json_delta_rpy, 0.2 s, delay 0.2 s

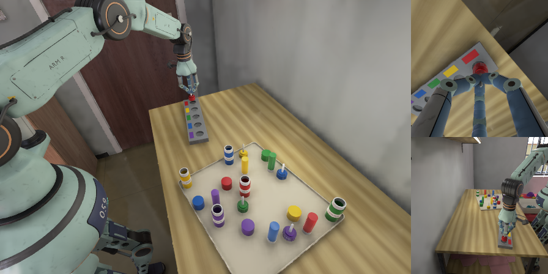R 476 482 85, 0 0 -100, 97 26 0, 1, tips 0 -6 146, 8 5 146, -7 5 146. Base. Camera 328 -394 551, 16 74 -66, 95 -30 -11

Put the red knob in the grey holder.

{"arm": {"position": {"x": 0.0, "y": -3.8, "z": -7.6}, "rotation": {"roll": 0.2, "pitch": 0.3, "yaw": 0.0}}}
